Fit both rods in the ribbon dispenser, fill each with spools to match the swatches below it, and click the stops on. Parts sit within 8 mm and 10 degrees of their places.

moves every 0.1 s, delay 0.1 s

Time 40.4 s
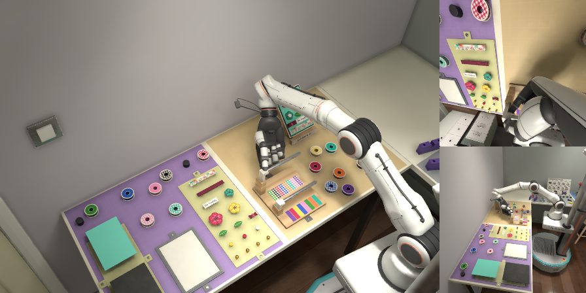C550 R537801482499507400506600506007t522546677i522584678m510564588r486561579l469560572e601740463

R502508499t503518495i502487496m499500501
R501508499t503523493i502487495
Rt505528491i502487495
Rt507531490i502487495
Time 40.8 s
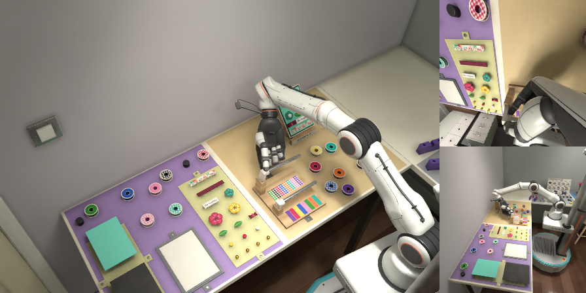C550 R538803482498506400506600506008t519541677i523578676m509564589r486561579l469560572e601740464

R500504498t508533489i502486494
Ri502486495
Rt505532490i503482493
R500506498
R501507498
R500507497i503484493
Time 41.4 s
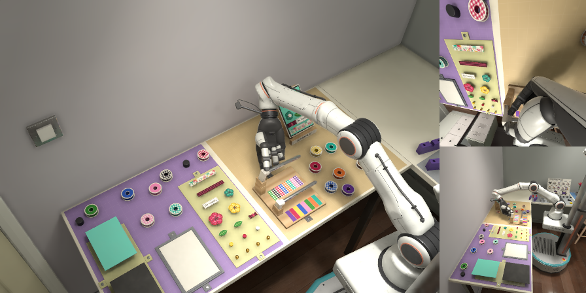C550 R538803482498506400506600506007t517541677i524576675m509564589r486561579l469560572e601741464

R500507497
hold
hold
hold
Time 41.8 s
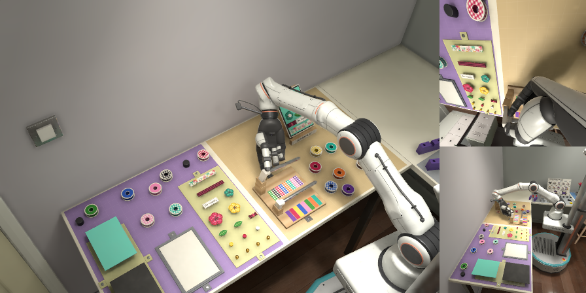C550 R538804483498506400506600506008t516539677i524573674m509564589r486561579l469560572e601741464

R500496498
R502487499501500499500
R501487498501500497500
R501493498501500495500
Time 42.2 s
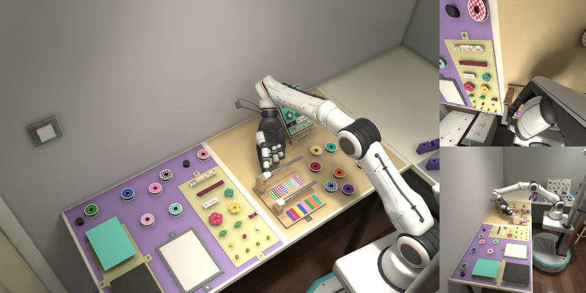C550 R538801483498507400507600506000t520556674i525571674m509564589r486561579l469560572e601740464

R500497499500500494500t504518493i502487495
R500498499500500494500t502494503i498511505m500498516r500496515l501496513
R500498499500500493500t502497503i498508505
R500498498500500494500t502499503i499506504m500499513
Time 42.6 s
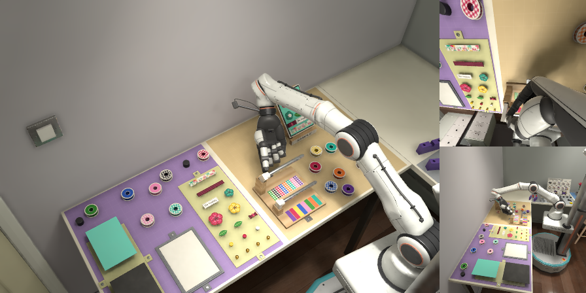C550 R538800483499508400517598507000t520555675i524575676m509562598r486558587l469556579e600741463

R500500498500500496500t500503501i500498501l501500503
R501500498500500498500t500506500i500498500
Rt501507498i501492498m500500499r500500499l501500499
Ri501493497m500500497r500500497l500500498
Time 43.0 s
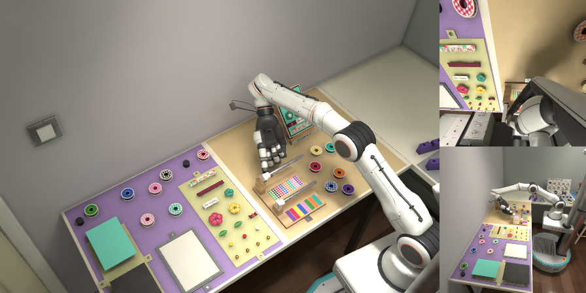C550 R537800482499508400522597507000t521558677i523578679m509562605r486557594l470555585e598743464

R501499500501499501500m500500496r500500496l500501497
R500497501505498502500t500500499i501497499m500500496r500500496l500501497
R499497501506498502500m500500496r500501496l501501497
R499498500504499501500m500500496r500501497l501501497
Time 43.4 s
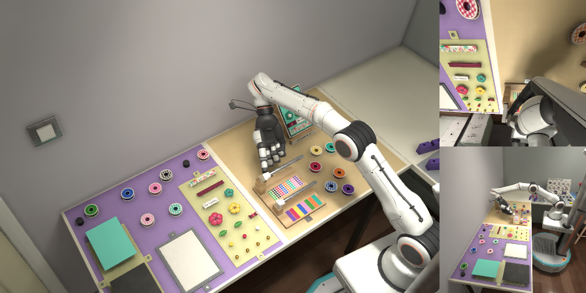C550 R537800483500512401520597512000t522558676i523576678m509562601r486557590l470556581e598742463

R501500500t500502500i500497499r500501497
hold
Rl500500499
hold
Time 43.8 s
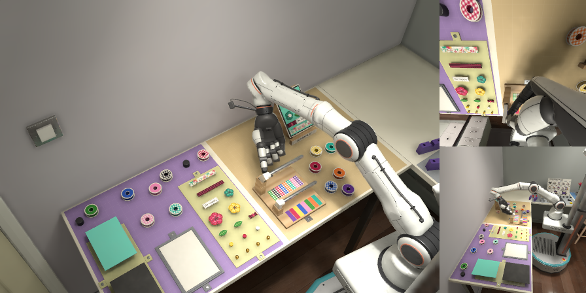C550 R537800483501514401520597514000t521557676i523576678m509562597r486558586l470557578e598741462

R501499500
R499497502504499502500t500498500i500502500m500500501r500500501l501499501
R496494506508497503500t500486501i499513501m500500503r500500503l500499502
R496491506511496504500t500477501i498523501m500500507r500499507
R497491505513496504500t500479500i498521500m500500507l500500502
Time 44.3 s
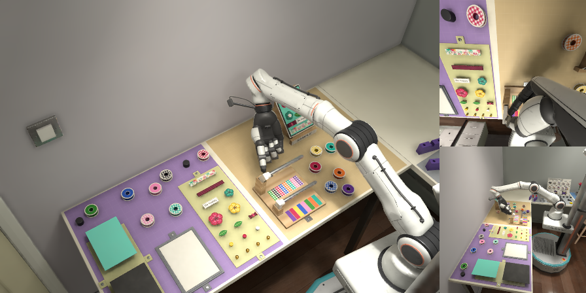C550 R536799485503522402517596522001t521550677i523583678m509562600r486558588l470556580e598740461

R497490503515495505500m500500503r500500503l500500502
R498490502517495506500m500500501r500500501l500500502
R499490500518495506500r500500501l500500502
R500490497518494506500l501500502
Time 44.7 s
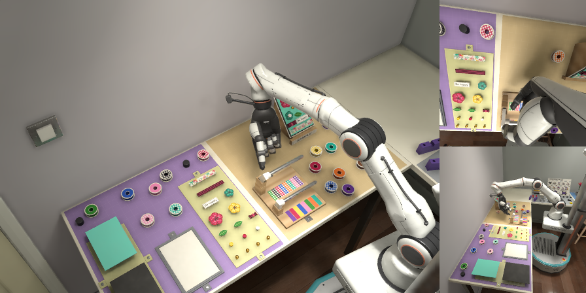C550 R535797487508543410507590544026t521533676i521599678m509562605r486557593l469556582e600731455

R500491495517494505500
R501491494518495505500l501499502
R501492493518495506500
R502492491518494506500
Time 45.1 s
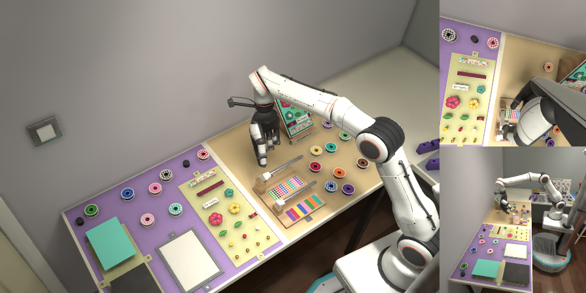C550 R535795486512565425496576565026t521533676i521600678m509562605r486557594l470556584e606717443

R503493491518494506500
R503493490518494506500
R503494489517494506500
R503494488517494505500
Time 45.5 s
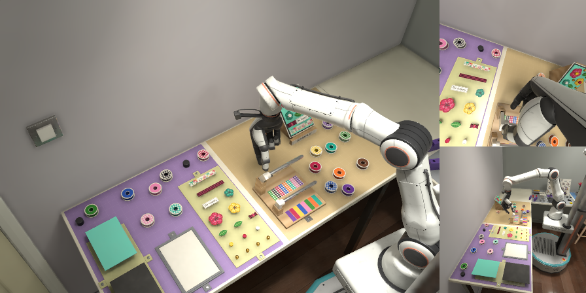C550 R535794483511583446483556581026t521533676i521600678m509562605r486557594l470555585e615706428

R504495487518494505500
R504495487518494506500
R504496487517494506500
R504497488517494506500
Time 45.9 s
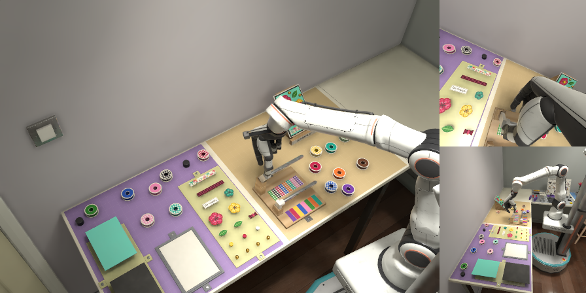C550 R536793479508595470472531591026t521533676i521600678m509562605r486557594l470555585e627699415

R505498488517494505500
R505499488517494505500
R504499488516494506500
R504500488516494506500
